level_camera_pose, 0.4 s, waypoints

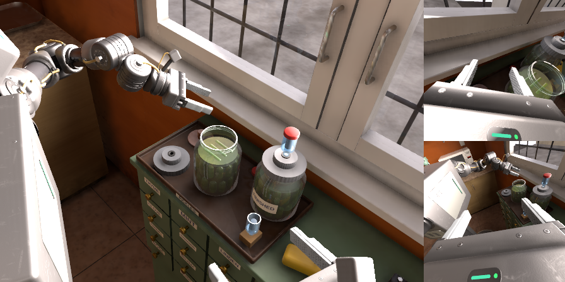R 79 420 238, -43 32 84, 89 0 45, 110. L 14 620 819, 90 43 6, 7 1 -100, 69. Camera 803, 3 69 73, 100 -5 0
R520605310457532584589500545110 L503655455590543506507501400069

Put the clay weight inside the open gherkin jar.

R520605309457532585589500545110 L502665452571568518529495404048
